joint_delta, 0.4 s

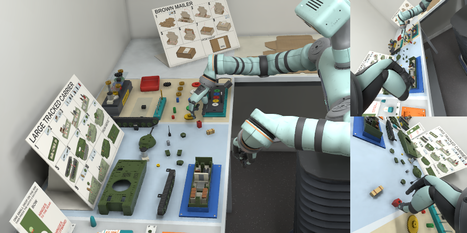R joints 59 49 -30 108 86 -93 43, 567 -138 59, 0 0 -100, 79 62 0, 16, tips 12 19 105, 13 59 106, 5 37 62. L joints 82 127 -62 123 161 -68 -29, 388 352 202, 1 0 -100, -53 85 -1, 0, tips 18 -37 67, 15 -41 104, 5 -37 62. Torso joints 149. Base. Camera 367 1271 919, 17 -84 -52, -98 -15 -9

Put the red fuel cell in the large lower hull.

R493497500498491507493499t500500500i499500500m500500500 L500500501501499500502500t500500500i500500500m500500500 B500500500
